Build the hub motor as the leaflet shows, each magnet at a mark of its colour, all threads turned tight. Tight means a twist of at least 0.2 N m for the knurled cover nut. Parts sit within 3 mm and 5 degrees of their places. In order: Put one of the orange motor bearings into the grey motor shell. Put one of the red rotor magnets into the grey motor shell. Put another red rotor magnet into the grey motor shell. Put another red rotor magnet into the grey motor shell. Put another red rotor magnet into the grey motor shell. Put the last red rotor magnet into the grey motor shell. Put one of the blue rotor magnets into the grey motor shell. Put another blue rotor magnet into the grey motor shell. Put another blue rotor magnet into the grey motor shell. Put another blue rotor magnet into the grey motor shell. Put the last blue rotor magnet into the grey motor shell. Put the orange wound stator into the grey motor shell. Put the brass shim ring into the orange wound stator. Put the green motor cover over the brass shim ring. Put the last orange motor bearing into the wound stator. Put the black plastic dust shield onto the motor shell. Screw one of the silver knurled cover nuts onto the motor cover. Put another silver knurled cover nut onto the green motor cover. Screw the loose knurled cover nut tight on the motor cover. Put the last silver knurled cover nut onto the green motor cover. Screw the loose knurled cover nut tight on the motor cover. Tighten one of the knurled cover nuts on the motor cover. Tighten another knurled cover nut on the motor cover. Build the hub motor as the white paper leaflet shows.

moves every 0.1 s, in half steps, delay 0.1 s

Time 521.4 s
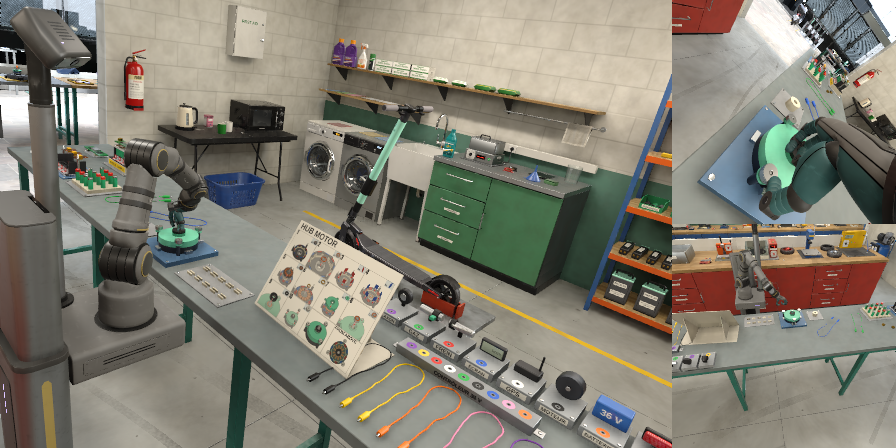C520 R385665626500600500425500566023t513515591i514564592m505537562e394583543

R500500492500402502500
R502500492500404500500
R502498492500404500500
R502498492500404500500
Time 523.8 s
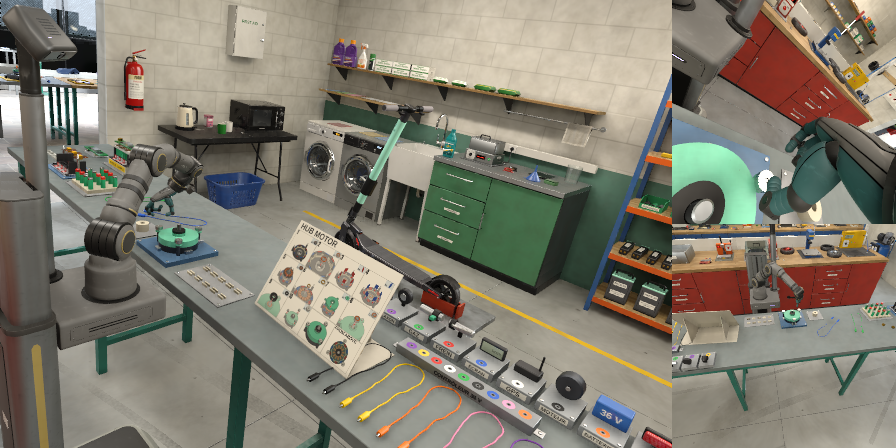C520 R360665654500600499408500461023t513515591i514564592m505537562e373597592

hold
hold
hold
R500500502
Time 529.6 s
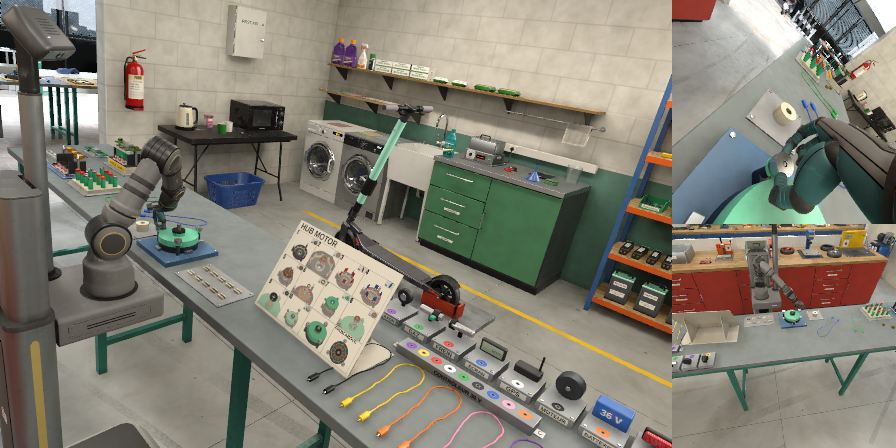C520 R360679656500600500440500580011t509524591i516556592m506538552e390588573

hold
Rt510520490i502480488
Rt504507497i500492497
Rt500499500i499500500
Rt499498500i499501500
R502500500t499498500i500502500
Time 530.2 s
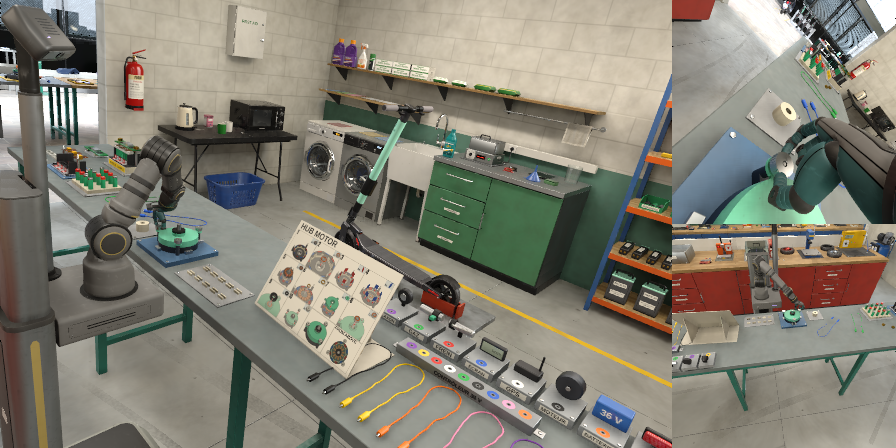C520 R360679655500600500441500580012t509522591i516557593m506538552e390587572

Rt500497500i500502500
Rt500494500i499506499m500500502
Rt502494500i498507499m500499505
Rt503496499i498505499
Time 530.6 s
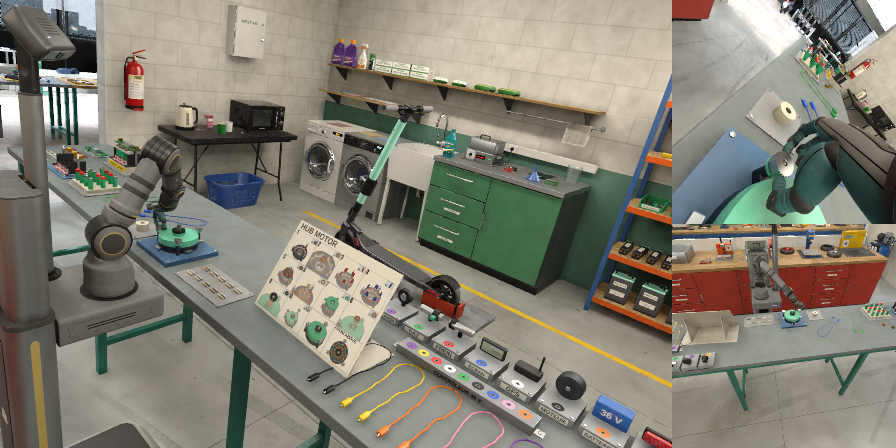C520 R360679656500600500441500581021t509517591i515562592m506538555e390587573

Rt504498499m500500505
R500494498m500500505
R502472498
R504446500500498500500i500499500m500499503
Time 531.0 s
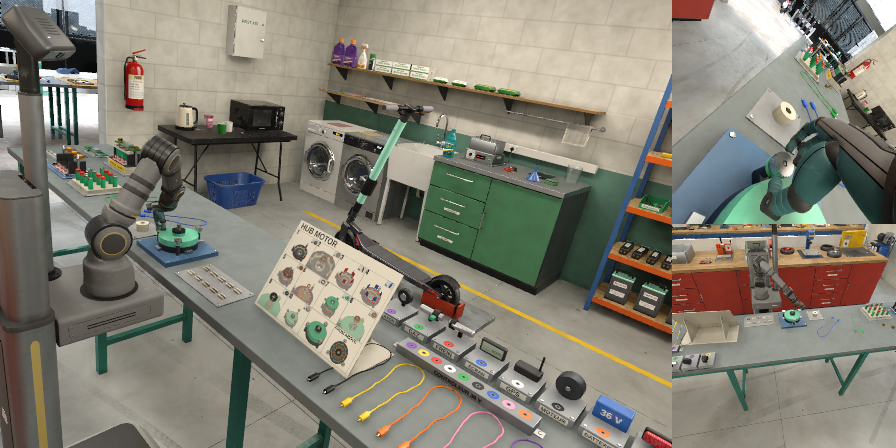C520 R360678655500600500441500581023t513515590i514564592m506537561e389587572

R520424505500484500500
R540418510500466500500
R567438517500442500500
R591462525500424502500
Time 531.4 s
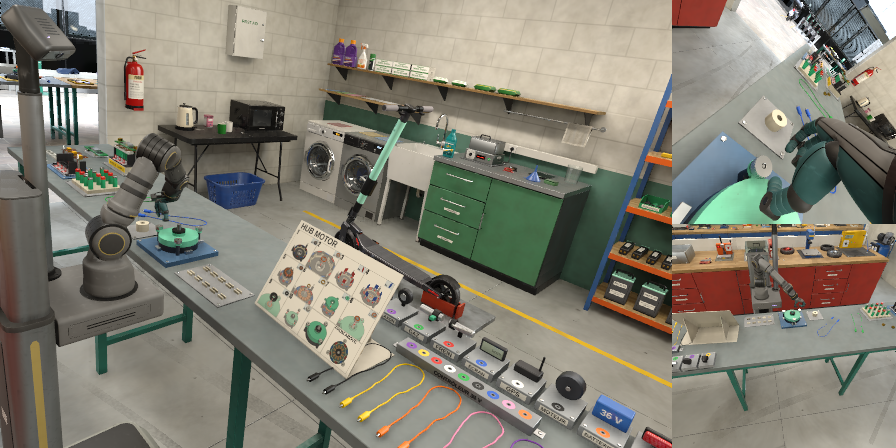C520 R364667657501600500431500572022t513515590i514563592m506536562e390586569

R607484530500410502500
R615496532500406502500
R615500530500404500500
R611502528498406498500
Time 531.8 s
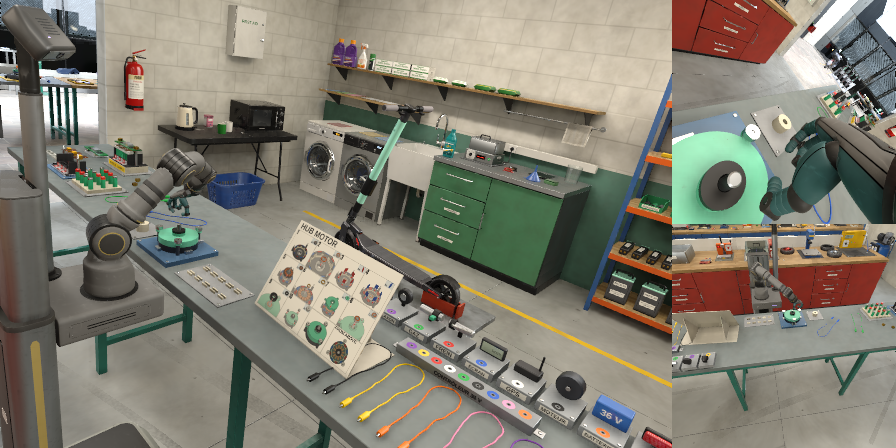C520 R380665662499600501405499533022t513515590i514563592m506536562e402600580

R597502523498418498500
R577504518498436498500
R550504511498460500500
R526500503
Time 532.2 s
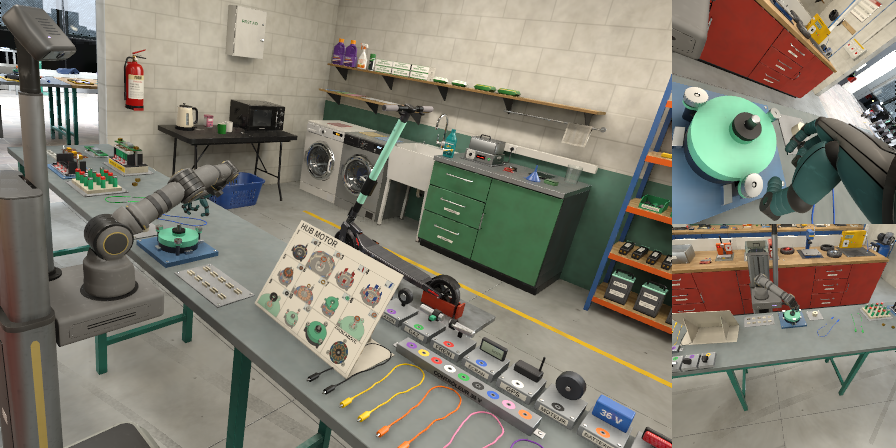C520 R392665665500600500400500495022t513515590i514563592m506536562e402616593

hold
hold
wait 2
R502518500
R500538502502500498500
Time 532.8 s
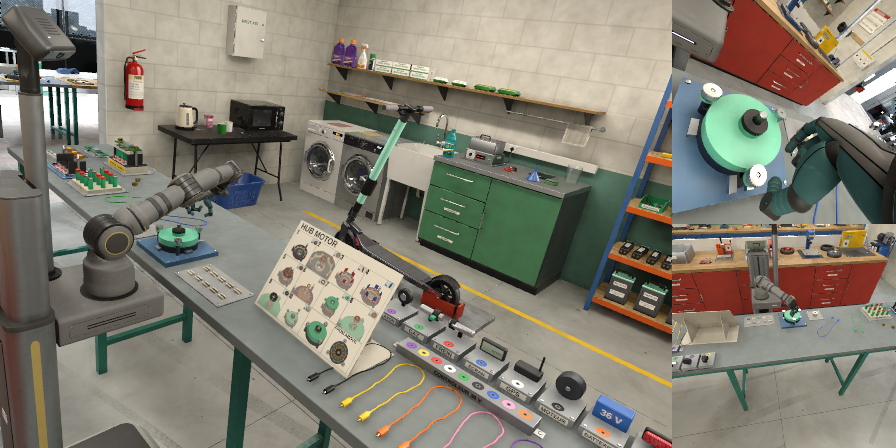C520 R394665665500600500400500492022t513515590i514563592m506536562e401618595

R500558502
R500566502
R502562500
R502552498
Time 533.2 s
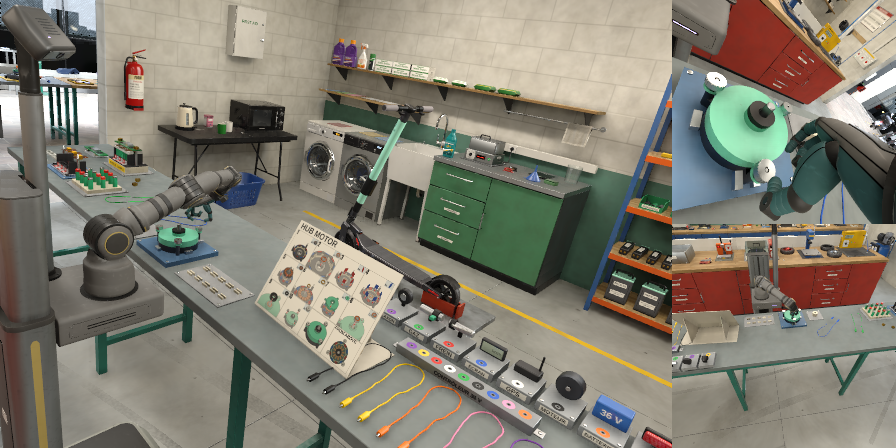C520 R394673666500600500400500492022t513515590i514563592m506536562e403620595

R502534498
hold
hold
hold
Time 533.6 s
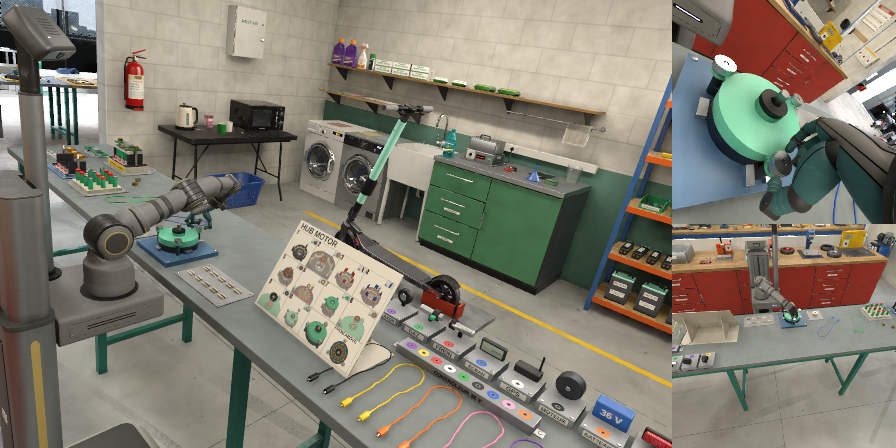C520 R394679666500600500400501492022t513515590i514563592m506536562e403622595

hold
R500498498t501502500i500497500
R500498498500504500500t501504500i500495500
R500498498500508500500t501504500i501495500
R500498498500516500500t501504500i501495500
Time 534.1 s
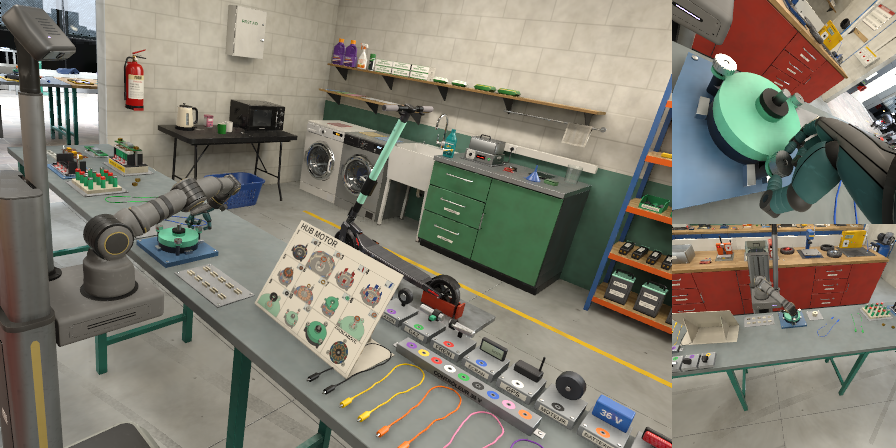C520 R394679666501600500400501493017t514518590i514559592m506536562e404621595

R500500498500528500500t500503500i500495500
R502500498500540500500i500495500
R502498500500554500500i500499500
R502498500500562502500t501508497i502491495m500500499
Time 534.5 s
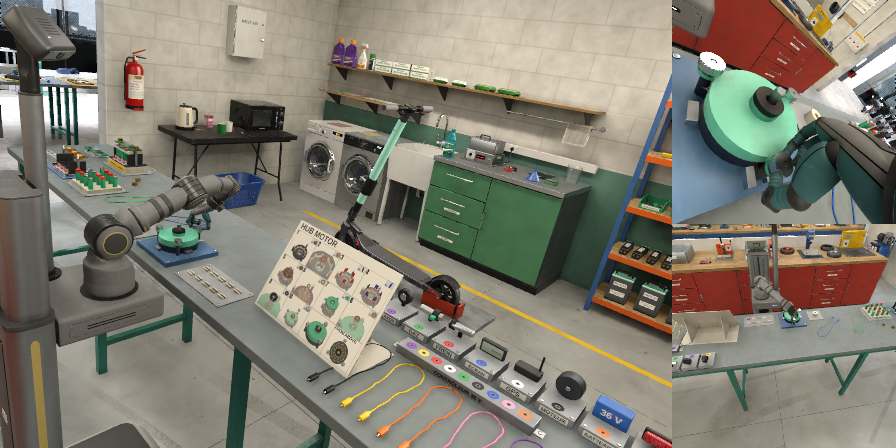C520 R393679666501600500401501510014t514520591i514556592m506536562e406617591

R502498500502570502500t502518493i504483490m500500497
R502498498502572502500t503524488i505478484
R502498498502574500500t503522490i505479487m500500497
R502498498500574500500t502520491i504481489m500500497
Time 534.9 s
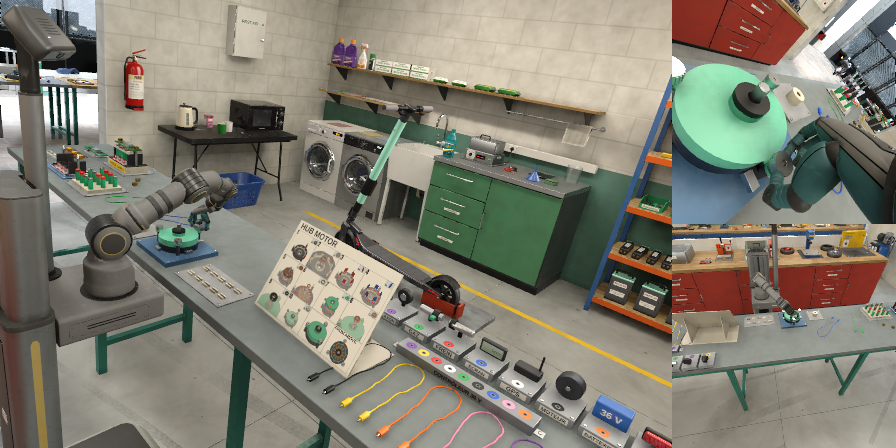C520 R394679666501600501411500545011t514522590i515555591m506536559e408608583

R502498498500574500500t502515494i503484492
R502500498500574502500t502511495i503487494m500500497
R502500498500574502500t502514494i503485492
R502500498500574502500t502513494i502486493m500500497
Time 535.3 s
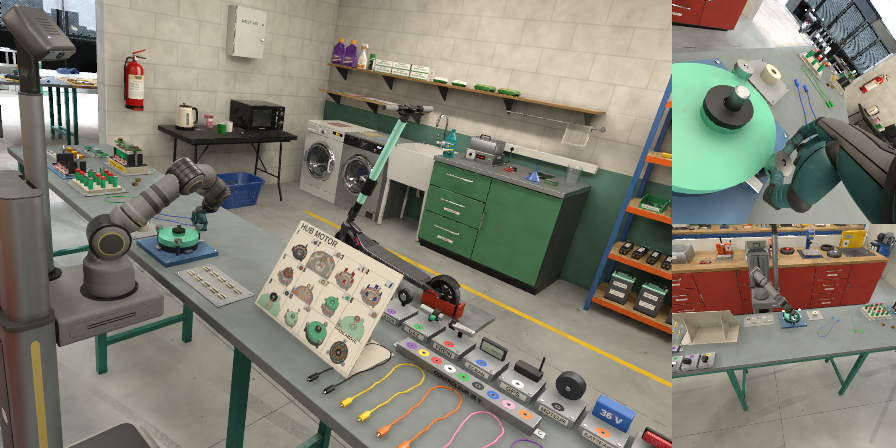C520 R394679666500600500434500575011t513522591i517555592m506536556e405600577

R500500496500574500500t503515493i501483491
R500500496500572500500t504518491i501481489m500501498
R500500498500572500500t504520490i503479487
R500500498500572500500t504523488i505477485m500501499
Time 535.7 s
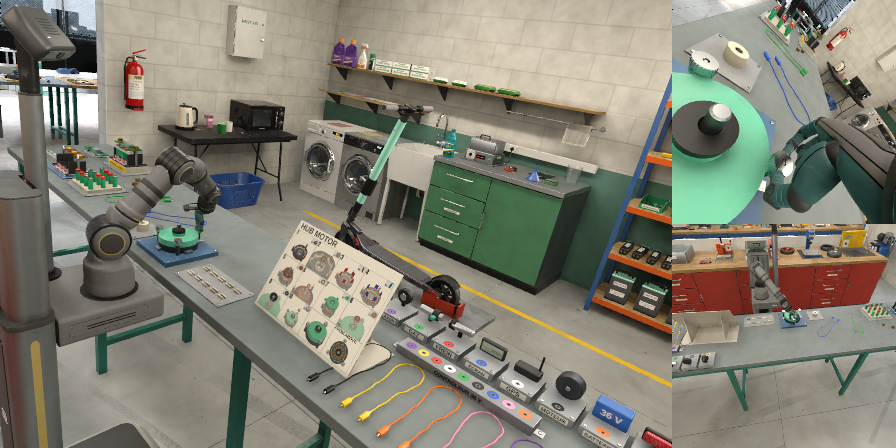C520 R394679666500600500467500594011t514522591i515555592m506537553e397593575

R500500498500574500500t504525486i506476483
R500502498500574500500
R500502498500574500500
R500502498500574500500
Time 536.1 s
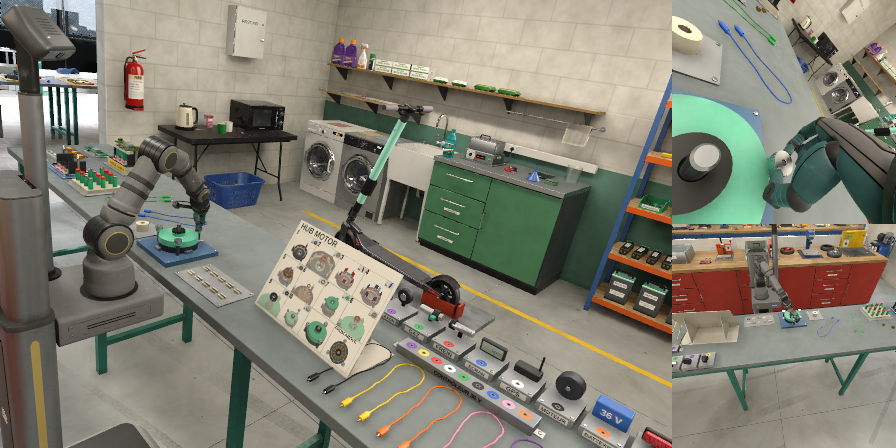C520 R394679665500600500505500600012t514522591i514555592m506538553e383587576

R500502498502574500500
R500502498502574500500
R500502498502572498500
R500500498500572498500
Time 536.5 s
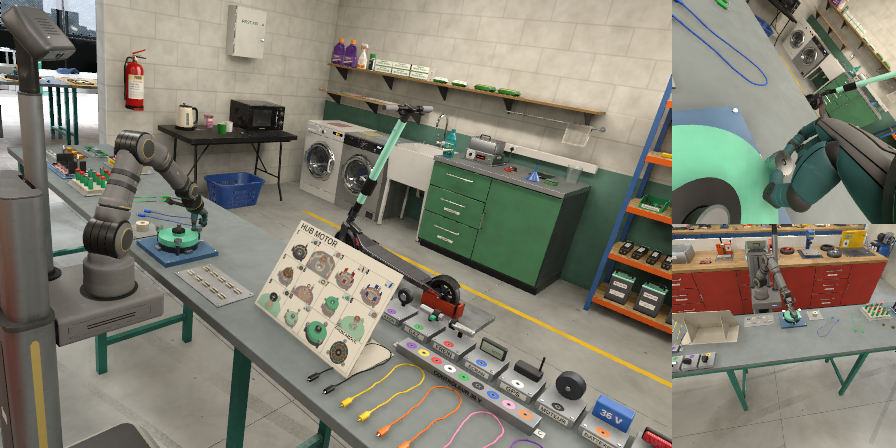C520 R394679665499600500542500591011t514522591i514555592m506538553e365586580

R500500500500574498500
R500500500500574498500
R500500500500574498500
R500498500500574498500
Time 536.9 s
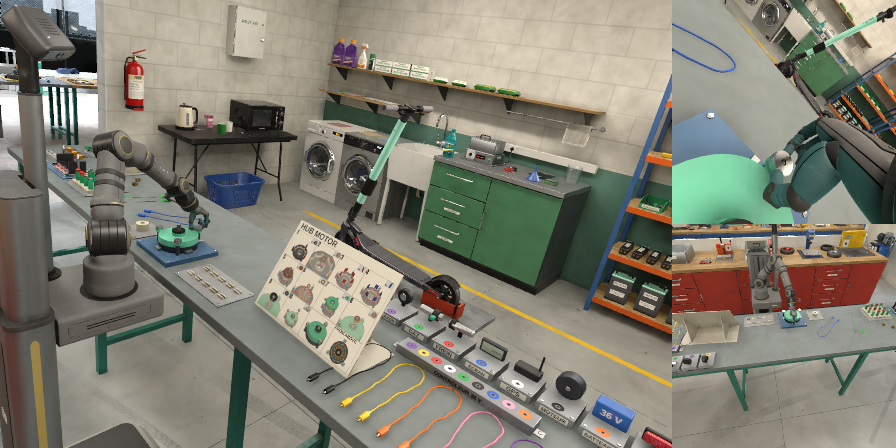C520 R394679665499600500573500569011t514522591i514555592m506538553e349592584

R500498500500574498500
R500500498500574498500
R500500498500574498500
R500500498500574498500
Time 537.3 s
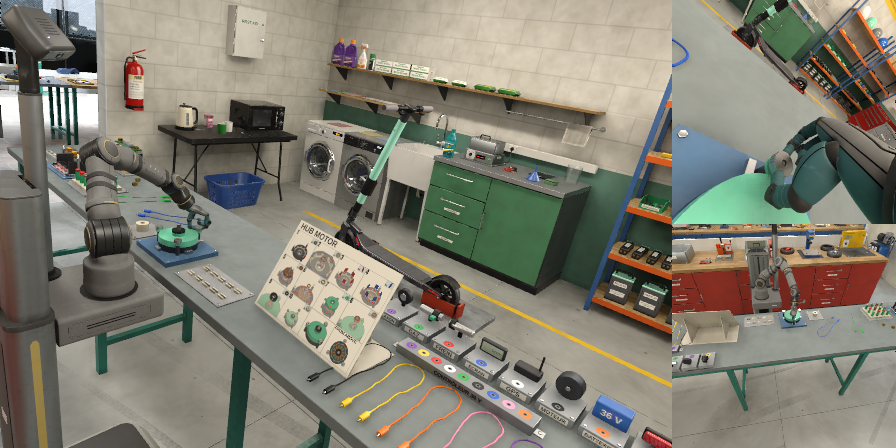C520 R394679665499600501593500537011t512522591i514555592m506538553e339600588

R500500498500576498500
R500500496500574498500
R500500496500562500500
R500500496498546500500
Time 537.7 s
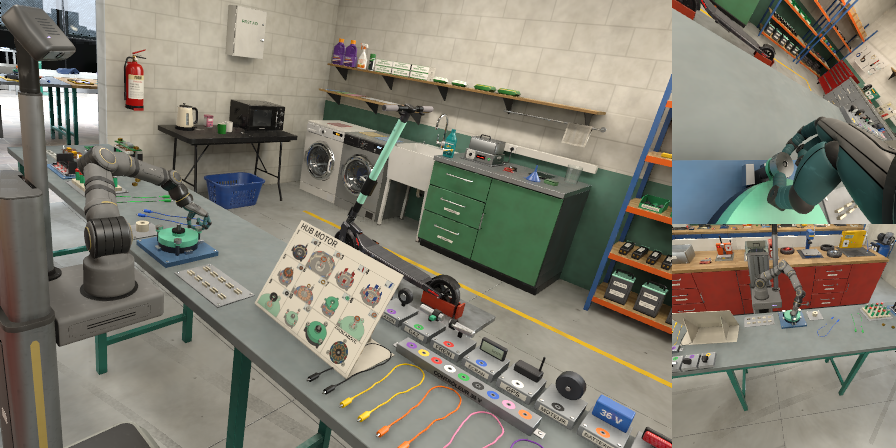C520 R394679665501600501600499501011t509523591i515555593m506538553e336608594

R500500496498534500500
R500500496498530500500
R502500496500528500500t510524485i505475482
R502500496500528500500
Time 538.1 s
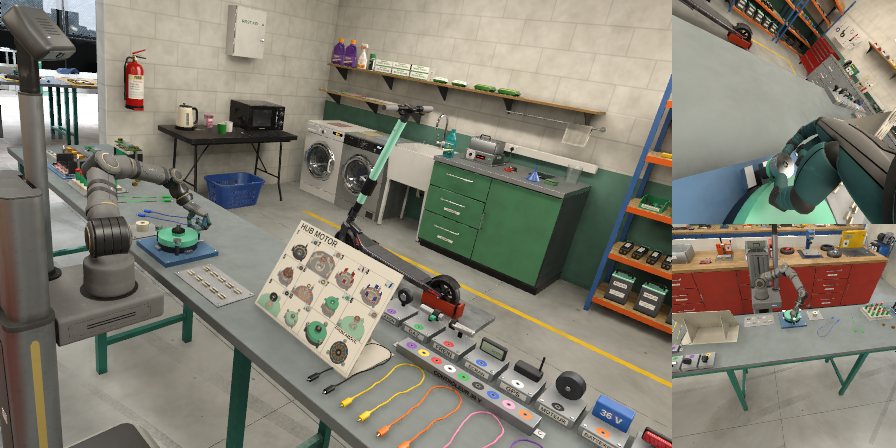C520 R394679665501600500599499484011t508523591i515555593m506538553e337612597

R502498498500492500500
hold
Rt511524484
hold
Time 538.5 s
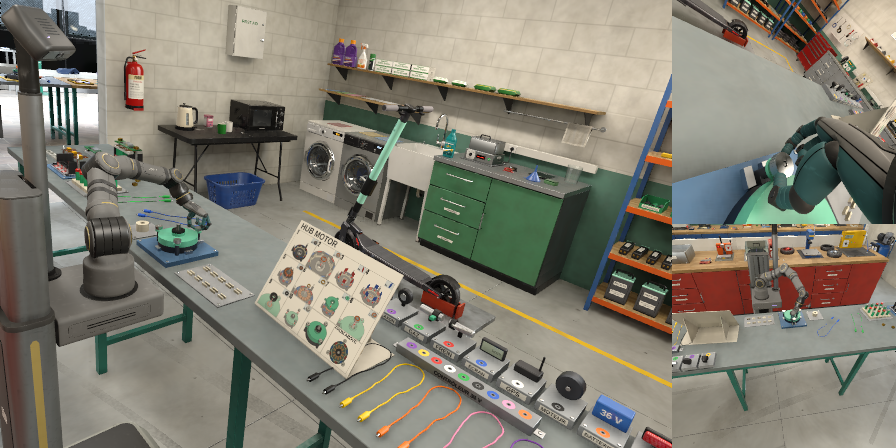C520 R394679665501600500599499487011t510523591i516555593m506538553e337611596

hold
R502500500500514500500
R502500498500530500500
R502500498500542500500
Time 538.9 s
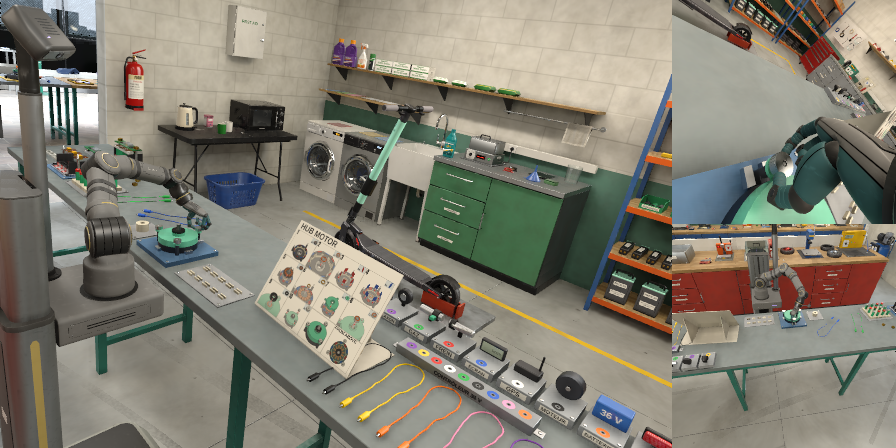C520 R394679665501600501599499484011t510523591i516555593m506538553e337612597

R502500498500546500500t511524484
R502500498500540502500
R502500498500532502500
R502500498500524502500
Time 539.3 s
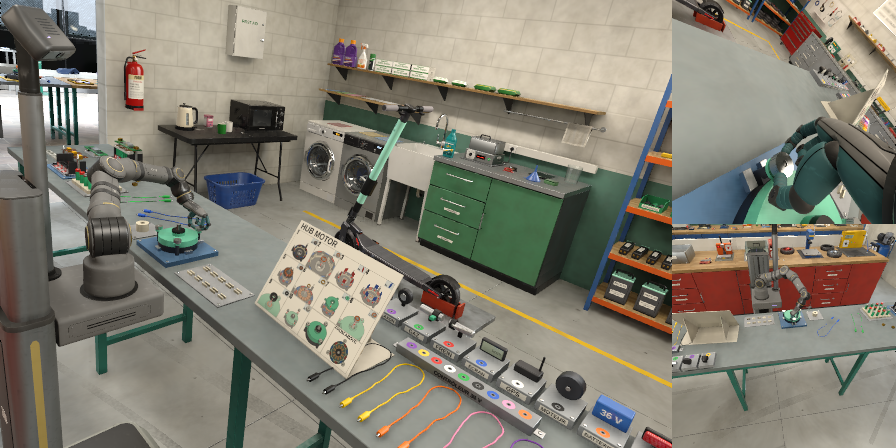C520 R394679665501600500593499464011t509523591i516555593m506538553e340616600

R502498498500498500500
Rt513525483i504475482
hold
R502498498500496500500
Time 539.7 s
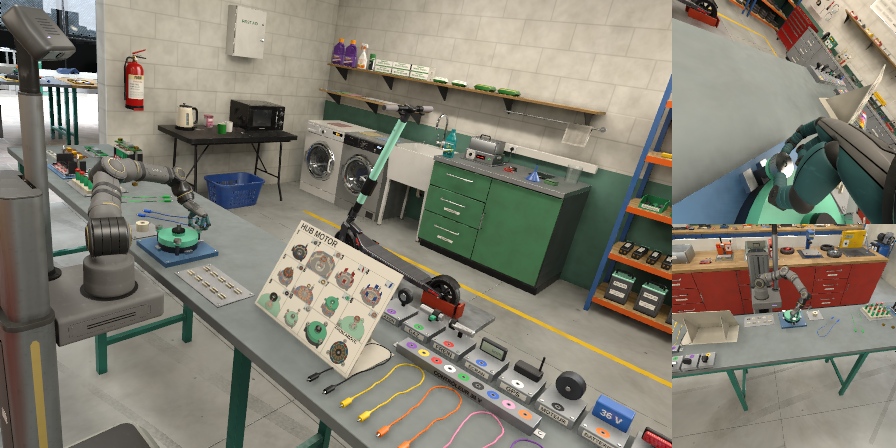C520 R394679665501600500594499466011t510523591i516555593m506538553e340615600

hold
Rt510521489i503479487
Rt504507497i500492497
Rt500499500i500501500
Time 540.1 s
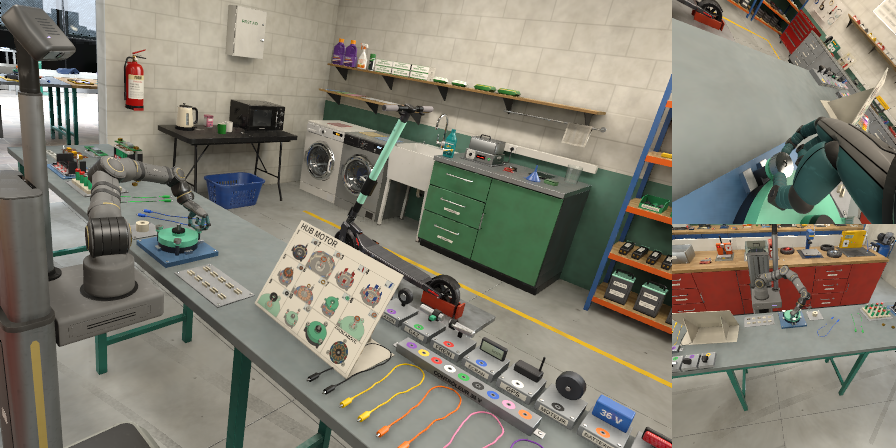C520 R394679665501600500594499467011t509523591i516555593m506538553e340615600

Rt500498500
R502500498i500502500
R502500500t500498500i500503500
Rt500495499i500507499m500500501
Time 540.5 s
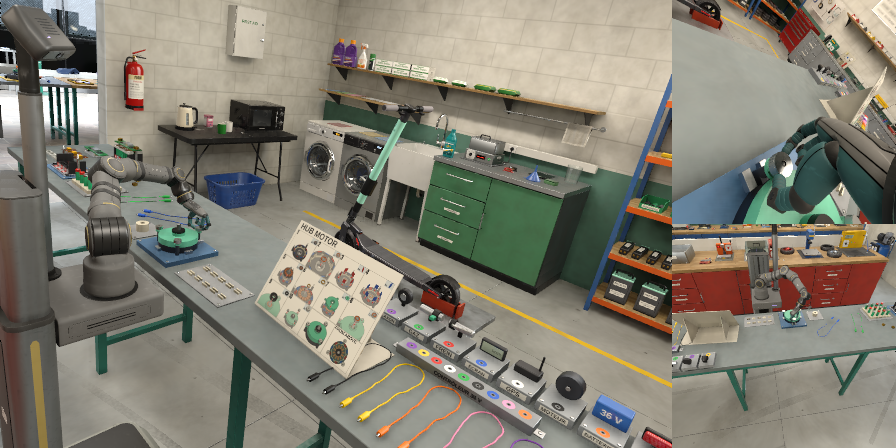C520 R394679665501600500594499466014t509521592i516557593m506538553e340615600

Rt502491499i499507499m500499505
Rt503494499i498505499m500500505
Rt503498499i498502499m500500505
R502494498m500500505
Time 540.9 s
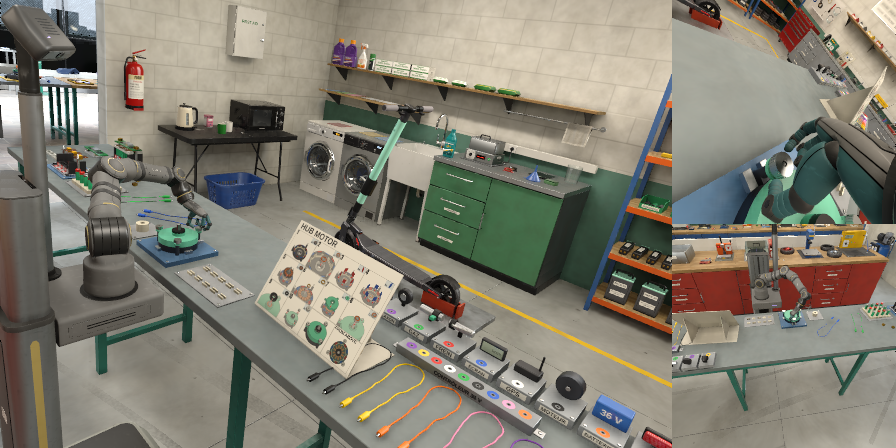C520 R394679665501600500594499466024t512514590i514564592m506537558e340615600

R502474498t501501500
R502446498t501501500m500500503
R500416498
R498396494500494500500
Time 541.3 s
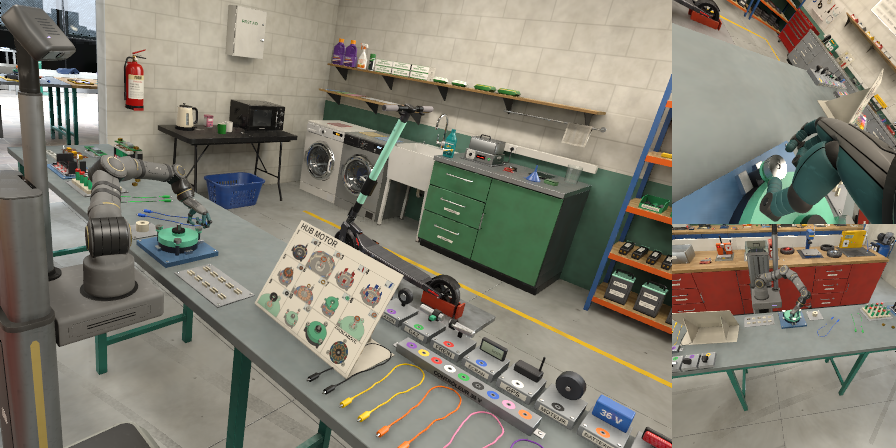C520 R394673665501600500594499466023t513515590i514564591m506537562e340613599

R489392479500478500500
R482396459500458500500
R471416438500438500500
R466438424500422500500
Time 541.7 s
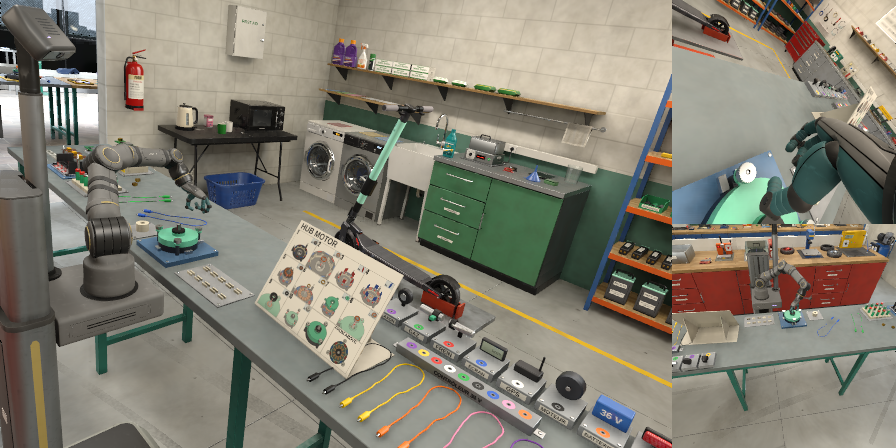C520 R392657661501600501598499481023t513515590i514564591m506537562e338602589

R460456416498412500500e494390341
R458466412498410500500e523396333
R460474416498414500500e548412338
R462480422496418502500e554434353
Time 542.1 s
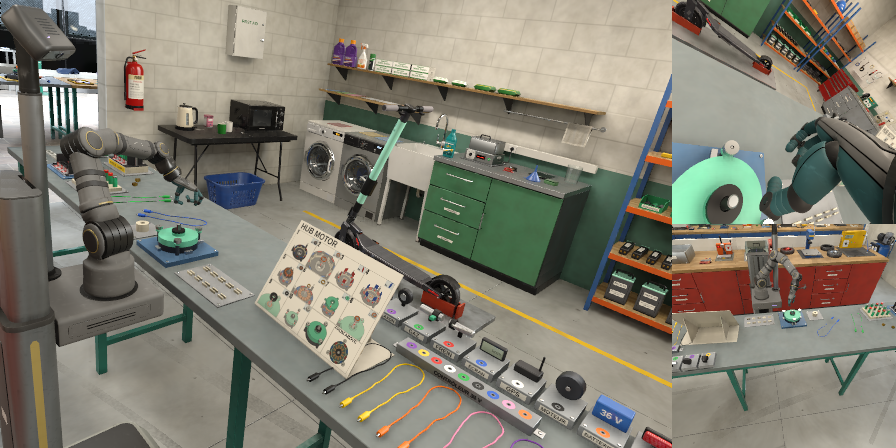C520 R386650649501600502597498526023t513515590i514564591m506537562e339585565

R464486424496420502500e531462367
R462484424496418502500e499488372
R464480426498422502500e476506379
R467476434498432502500e465518398
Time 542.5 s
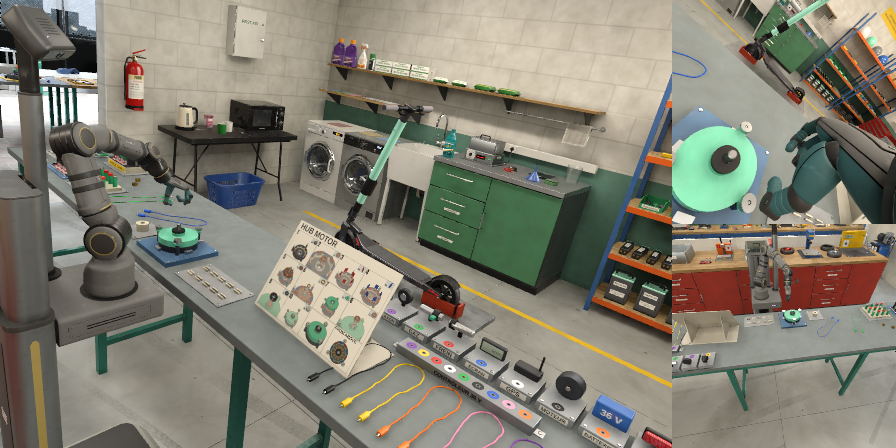C520 R380648637500600500577500563023t513515590i514564591m506537562e341581545

R477478451500450500500e466522428
R487486471500468500500e474518459
Re485510481
hold
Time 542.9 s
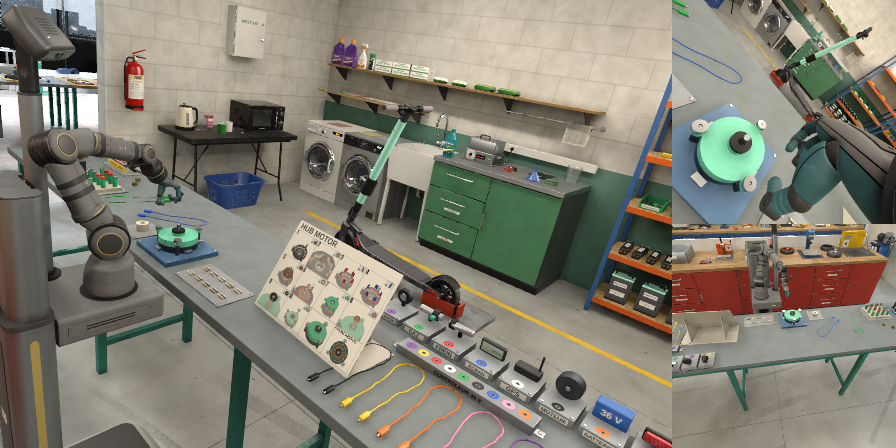C520 R377645631500600500562500579023t513515590i514564591m506537562e337584536

R502498500
hold
hold
R495502510500486500500e508496504
R489508521500470500500e518490509
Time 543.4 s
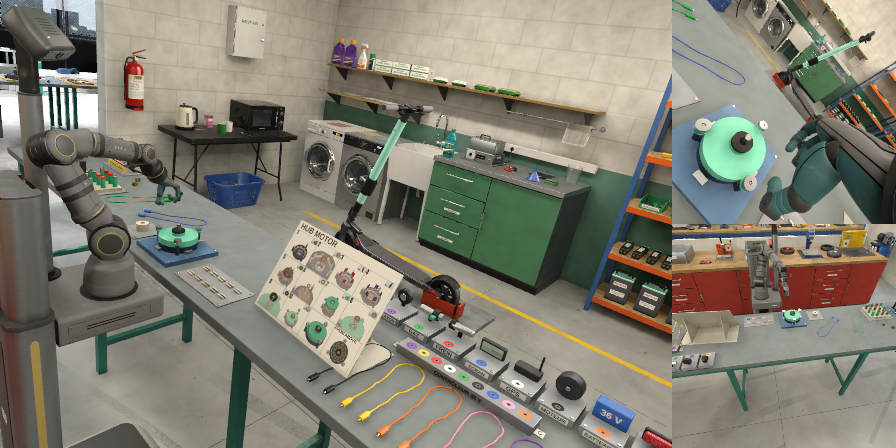C520 R377645631500600500560500580023t513515590i514564591m506537562e336584536

R478514537500446500500e533482520
R471518549500428500500e551476529
R467522556500416500500e568470540
R465522560500410500500e586470550
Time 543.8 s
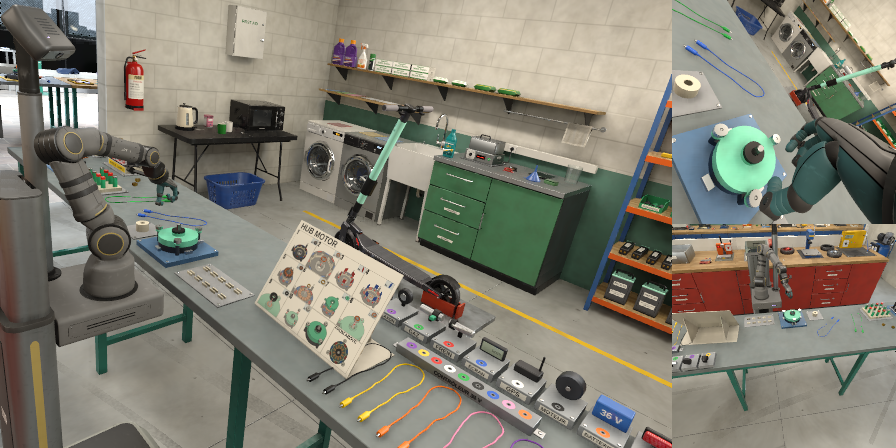C520 R372648637500600499533501594023t513515590i514564591m506537562e343581540

R463524562502408500500e595472559
R463524562502408502500e607478568
R461524562502406502500e622488574
R463526560500406502500e654500580
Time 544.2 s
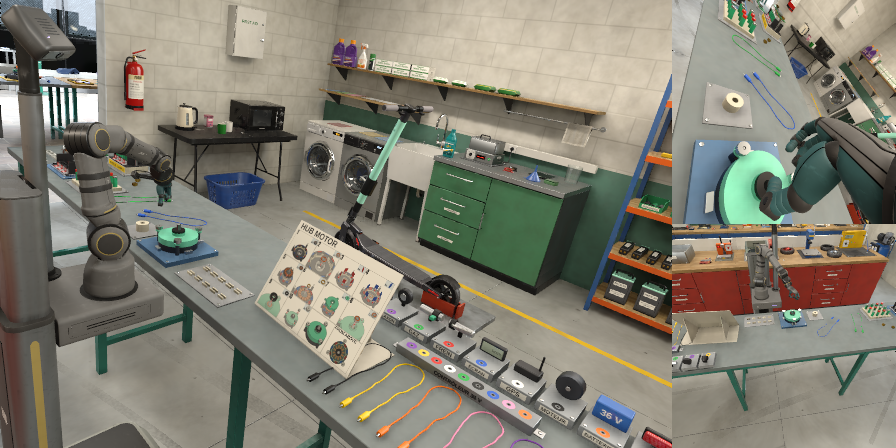C520 R366652646500600499486501599023t513515590i514564591m506537562e357577549

R463538558502410500500e682522585
R467552554502418502500e688546590
R476566543504440502500e654556580
R485568527502462502500e609552562
